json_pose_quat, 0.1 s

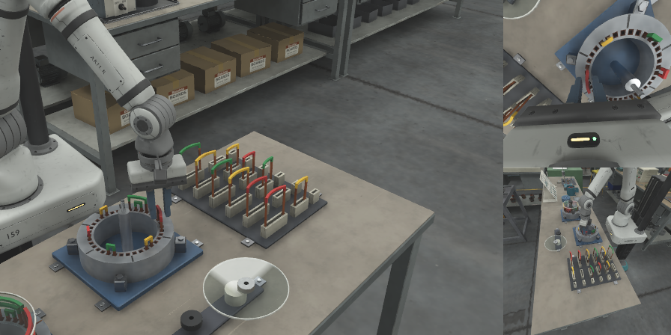R 435 181 956, 0 1 -100, -41 -91 0, 19. Camera 1246 -345 1675, -60 59 -54, 68 73 3
{"arm": {"position": [0.435, 0.181, 0.956], "rotation": [0.003, -0.978, 0.210, 0.002], "gripper": 0.019}}

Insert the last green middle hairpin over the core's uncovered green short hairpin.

{"arm": {"position": [0.435, 0.181, 0.967]}}
